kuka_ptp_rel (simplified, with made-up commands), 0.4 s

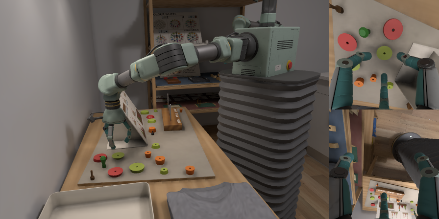R joints 110 59 -87 131 -111 121 82, 349 -260 1137, 0 0 -100, -64 77 0, 142, tips 0 -82 147, 71 41 147, -71 41 147. L joints 98 96 -121 80 -110 80 -25, 269 683 891, 0 0 -100, 97 24 -1, 66, tips 0 41 146, 35 -21 147, -35 -21 147. Torso joints 427. Base. Camera -546 1075 1306, 74 -60 -30, -63 -77 -3

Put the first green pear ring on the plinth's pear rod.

R: PTP_REL {A1 -0.02, A2 -0.08, A3 -0.02, A4 -0.08, A5 -0.02, A6 0.00, A7 0.00}
L: PTP_REL {A1 -2.83, A2 -3.49, A3 -6.22, A4 -3.35, A5 8.13, A6 -10.29, A7 2.01}
L: GRIP(66.4)
